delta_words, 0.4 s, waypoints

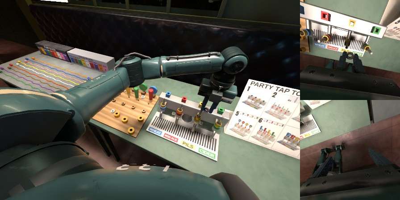R 460 203 -36, 0 100 0, 85 0 -52, 110. L 234 373 323, 0 100 0, 90 0 -43, 22. Base. Head 32 45. Camera 587, 0 71 71, 100 0 0

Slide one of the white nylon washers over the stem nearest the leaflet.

R right 0 tipaway 0 L right 67 down 1 near 19 tipaway 0 close 6 B500500500 E500500
